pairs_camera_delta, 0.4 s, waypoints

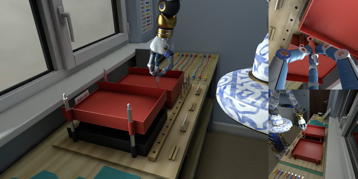R 94 -67 847, -9 86 50, -91 -28 32, 8, tips 0 -12 145, 12 6 146, -10 5 146. Base. Camera 519, -8 -90 -42

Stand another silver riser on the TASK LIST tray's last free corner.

position x=+0 y=+3 z=+2 rotation rx=-0.3 ry=-0.2 rz=+0.5 grip=-8 thumb thumb_x=+0 thumb_y=+13 thumb_z=-7 index index_x=-18 index_y=-10 index_z=-12 middle middle_x=+17 middle_y=-9 middle_z=-11 | base forward=+0 left=+0 turn_left=+0.0
